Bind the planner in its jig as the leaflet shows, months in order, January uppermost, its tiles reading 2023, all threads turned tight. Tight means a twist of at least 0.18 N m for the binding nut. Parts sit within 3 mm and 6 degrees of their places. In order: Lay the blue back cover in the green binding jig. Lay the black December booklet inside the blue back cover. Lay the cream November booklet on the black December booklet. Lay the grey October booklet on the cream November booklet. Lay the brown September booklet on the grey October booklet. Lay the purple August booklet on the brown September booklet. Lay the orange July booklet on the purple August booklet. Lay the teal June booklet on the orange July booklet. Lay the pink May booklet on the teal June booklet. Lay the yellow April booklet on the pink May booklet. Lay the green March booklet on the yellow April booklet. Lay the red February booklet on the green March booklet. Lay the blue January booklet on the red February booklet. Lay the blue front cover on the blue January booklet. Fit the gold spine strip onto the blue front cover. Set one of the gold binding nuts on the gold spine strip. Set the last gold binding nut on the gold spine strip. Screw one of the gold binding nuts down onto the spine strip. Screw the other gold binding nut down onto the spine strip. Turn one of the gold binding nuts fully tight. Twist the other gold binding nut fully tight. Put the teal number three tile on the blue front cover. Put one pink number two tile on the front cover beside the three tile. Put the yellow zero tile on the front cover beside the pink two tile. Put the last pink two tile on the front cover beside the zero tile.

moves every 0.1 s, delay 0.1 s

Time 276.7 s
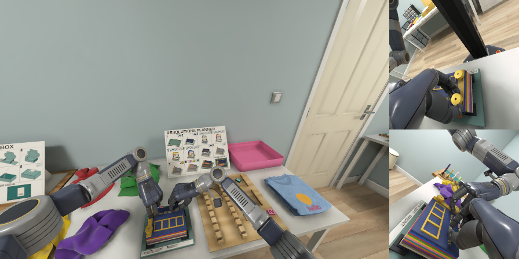C524 R476635341457590492412456481000t515539623i516559625m506544574r490540566l478539559e568624299 L451634339501600500436500577019t516471624i524437625m506437625r490457556l478458551e406579293 E488524

L499501499500451501500t500503500i500497500m500497500e459504469
L499500499500447500500t501503500i500497500m500496500
L499500499500446500500e462502461
L499500499500448500500t500501500i500498500m500497500r500501502l500501501
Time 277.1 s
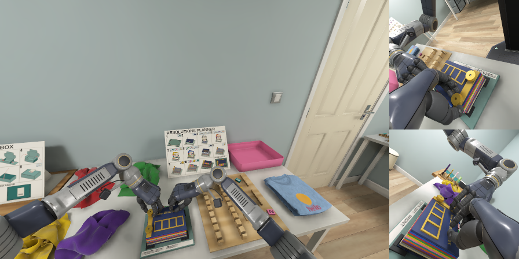C524 R476635341457590492412456481000t515539623i516559625m506544574r490540566l478539559e568624299 L452634339499600500402499520025t516474624i524433625m506434625r490458556l478458551e390581281 E488524

L500500500500451500500t499501500i500498500r500502506l501502505e476482471
L500500500500456499500r500501505l500502504e483469479
L500501500500463500500l501501506
L500501499500469500500r500500502
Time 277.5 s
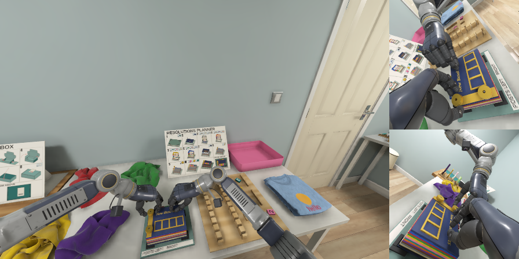C524 R476635341457590492412456481000t515539623i516559625m506544574r490540566l478539559e568624299 L452634339500600500414500448029t516475624i524431625m506431625r490460561l478460554e380574269 E488524

Rt499472504 L500500500501471500500r500500502l501501504e503465500
L500501500500470500500r500500502l500500502e505475504
L501501499500470500500r500500502e503501505
L500500500500469500500r500500502l500500501e500523505
